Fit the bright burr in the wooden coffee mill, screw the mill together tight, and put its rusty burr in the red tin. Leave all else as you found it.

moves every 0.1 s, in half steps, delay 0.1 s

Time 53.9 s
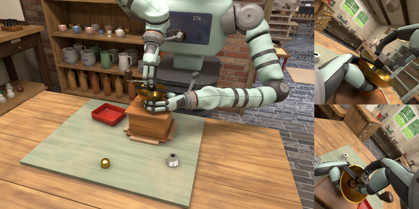C530 R498573411499600500471500404038t512514605i520565606m505564605e447491463 L497589410407502537537500593049t512490604i516431605m503426605e616593437

hold
Rt500504500i500497500m500497500
Rt500506500i500495500m500495500
R500498500i500494500m500495500
Rt500505500i500494500m500495500
Rt500504500i500494500m500495500
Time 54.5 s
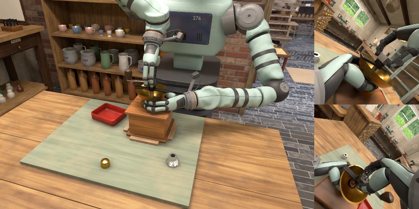C530 R498574410499600500471500404026t513520605i520558606m505559605e447492462 L497589410407502537537500593049t512490604i516431605m503426605e616593437

Rt500504500i500494500m500495500
Rt500505500i500494500m500494500
R499496503t500499500i500494500m500494500
Rt500502499i500498499m500499499
Rt501511497i499494498m500496498
Rt502520494i498491497m499493496
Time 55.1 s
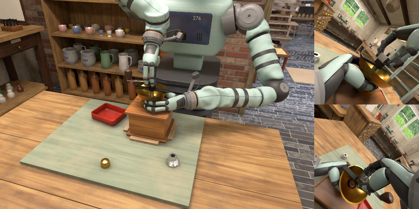C530 R498574410499600500471500404019t513522604i520553606m506553605e447492463 L497589410407502537537500593049t512490604i516431605m503426605e616593437

Rt502525491i498488495m499490495
Rt502523492
R499484503t502523492i498487496m500489496
R500472504
R502466504
